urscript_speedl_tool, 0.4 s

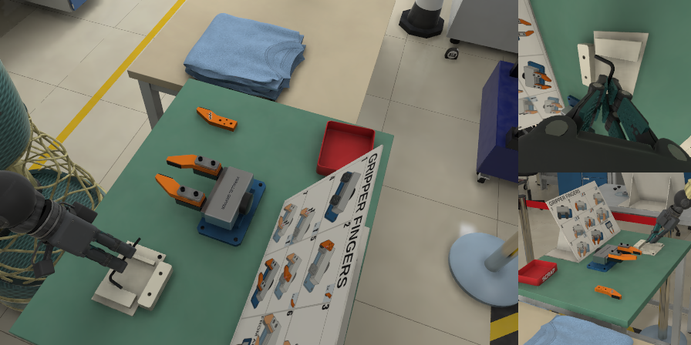R -247 729 329, 55 83 -2, -70 47 54, 4. Camera 787, 2 81 59, 100 -2 0

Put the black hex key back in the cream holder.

speedl(in_tool([0.036, 0.024, -0.001, -0.08, 0.08, -0.54]), a=5)
rq_move(255)
